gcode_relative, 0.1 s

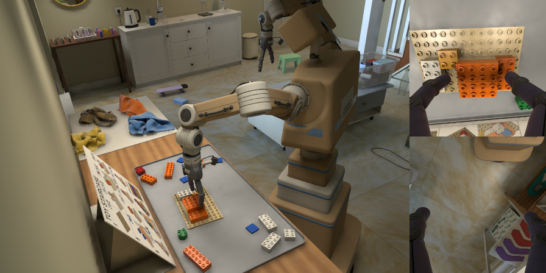R 348 -213 272, 0 0 -100, 0 100 0, 126, tips 0 -74 146, 0 74 147. L 216 627 72, 0 0 -100, -83 56 0, 74, tips 0 45 146, 0 -45 147. Base. Camera -360 1306 814, 53 -69 -50, -82 -57 -8

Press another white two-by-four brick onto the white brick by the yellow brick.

T2 G91 G1 X-1.0 Y0.2 Z0.9 A0.0 B0.0 C0.0 S76.9
T2 M100 (index) 0.0 1.1 0.1
